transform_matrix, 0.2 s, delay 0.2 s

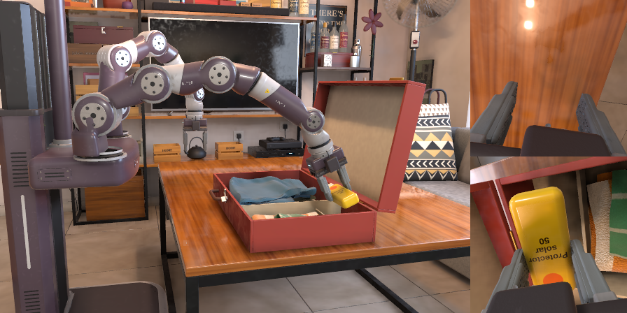R 698 -245 124, 41 0 -91, -91 1 -41, 49. L 376 399 157, 0 -1 -100, -100 2 0, 70. Base. Camera 178 -1238 423, 22 96 -18, 98 -22 0
right matrix: -0.008 -0.913 0.409 0.698 -1.000 0.008 -0.001 -0.245 -0.002 -0.409 -0.913 0.124; gripper: 0.049
left matrix: -0.020 -1.000 0.001 0.376 -1.000 0.020 -0.006 0.399 0.006 -0.001 -1.000 0.157; gripper: 0.070
base: 0.000 0.000 0.000

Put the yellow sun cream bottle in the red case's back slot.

right matrix: -0.008 -0.913 0.409 0.699 -1.000 0.011 0.006 -0.245 -0.010 -0.409 -0.913 0.117; gripper: 0.040
left matrix: -0.020 -1.000 0.002 0.376 -1.000 0.020 -0.007 0.399 0.007 -0.002 -1.000 0.157
